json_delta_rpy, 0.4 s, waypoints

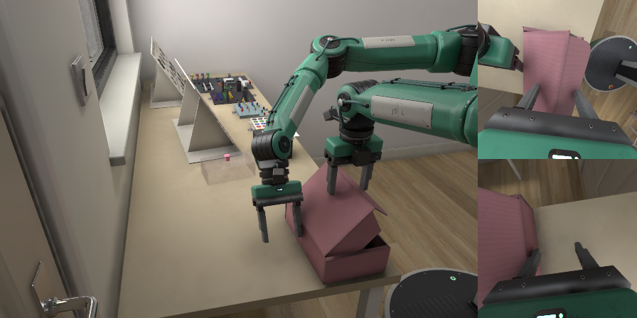R 705 -2 51, 1 50 -87, 100 0 1, 70. L 552 -1 160, 1 0 -100, -100 0 -1, 70. Base. Camera 935 637 625, -18 -86 -48, -98 22 -3

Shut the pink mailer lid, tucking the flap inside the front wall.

{"right": {"position": {"x": -0.3, "y": -0.4, "z": -0.1}, "rotation": {"roll": 0.0, "pitch": -0.1, "yaw": 0.0}}, "left": {"position": {"x": 1.8, "y": 0.7, "z": -14.5}, "rotation": {"roll": -0.1, "pitch": -17.9, "yaw": 0.0}, "grip": 0.52}, "base": {"forward": 0.0, "left": 0.2, "turn_left": 0.0}}
